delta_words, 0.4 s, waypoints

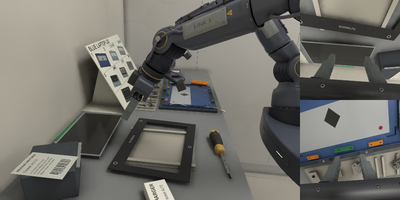R 81 326 1012, -3 100 6, -30 5 -95, 39. L -58 278 608, -49 87 8, -14 0 -99, 60. Base. Camera 396, 0 37 93, 100 -1 0

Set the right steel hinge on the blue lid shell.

R left 42 up 6 near 77 tipaway 7 cw 29 tipleft 7 close 27 L right 0 tipaway 0 B500500500
